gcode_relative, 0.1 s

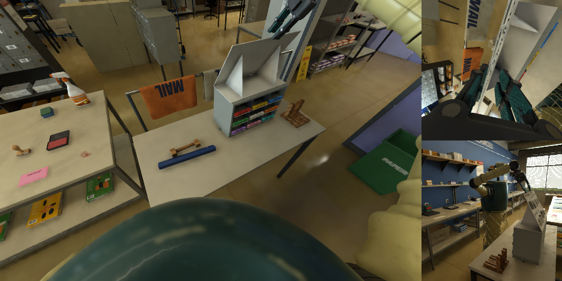R 935 -174 567, 27 46 -85, -69 -52 -50, 25. Base. Head 8 51. Camera 126 9 766, 62 8 -78, 14 -99 0

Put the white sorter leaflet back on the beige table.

G91 G1 X3.2 Y4.7 Z-8.6
